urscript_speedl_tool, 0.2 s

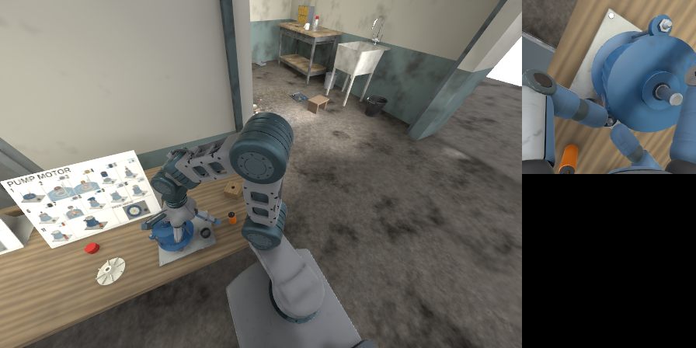R -285 601 289, -19 98 -3, -15 0 99, 12, tips 0 -15 127, 124 0 138, 0 16 128, -124 0 138. Base. Camera 733, 0 74 67, 100 0 0

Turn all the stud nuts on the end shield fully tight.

speedl(in_tool([0.000, 0.000, 0.000, 0.00, 0.00, 0.00]), a=5)
rq_move(251)
set_thumb([0.000, 0.021, 0.005])
set_index([0.000, 0.000, 0.000])
set_middle([0.000, -0.024, 0.000])
set_ring([0.000, 0.000, 0.000])
set_base([0.000, 0.000, 0.00])
